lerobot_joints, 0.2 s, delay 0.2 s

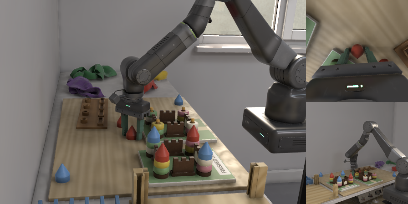R joints -10 56 74 0 50 -35, 637 38 847, 0 0 -100, 71 -70 0, 50. Torso joints 483. Base. Camera 796 1190 1339, -18 -93 -31, -98 18 4
{"j1.pos": -10.2, "j2.pos": 56.4, "j3.pos": 73.8, "j4.pos": 0.1, "j5.pos": 49.9, "j6.pos": -35.2, "grip.pos": 45, "t1.pos": 482.7, "forward.pos": 0.0, "left.pos": 0.0, "turn_left.pos": 0.0}

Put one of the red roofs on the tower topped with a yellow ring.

{"j1.pos": -10.2, "j2.pos": 55.6, "j3.pos": 73.8, "j4.pos": 0.1, "j5.pos": 50.7, "j6.pos": -35.2, "grip.pos": 33, "t1.pos": 482.8, "forward.pos": 0.0, "left.pos": 0.0, "turn_left.pos": 0.0}
